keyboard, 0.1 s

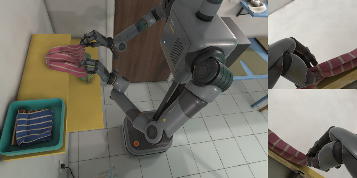R -192 639 715, -93 26 -26, -24 -97 -7, 0, tips 15 39 124, 24 51 125, 6 50 125, -14 43 56. L -167 633 542, -99 11 4, 11 99 0, 16, tips 17 -31 124, 25 -63 125, 6 -63 125, -13 -40 66. Base. Camera 1026, 11 82 56, 99 -14 0

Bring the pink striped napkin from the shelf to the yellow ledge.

L> d2 s2
